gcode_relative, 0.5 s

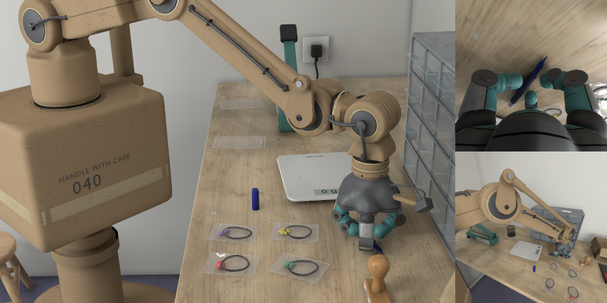R 752 155 16, 0 0 -100, -45 -89 0, 30, tips 0 -25 110, 22 13 110, -22 13 110. Camera 1263 -609 560, -69 61 -39, 68 73 -5

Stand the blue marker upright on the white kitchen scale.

G91 G1 X0.4 Y0.2 Z-8.6 A0.0 B0.0 C0.0 S26.6
M100 (thumb) 0.0 2.4 -0.1
M100 (index) -3.5 -1.7 -0.2
M100 (middle) 3.2 -2.2 -0.2
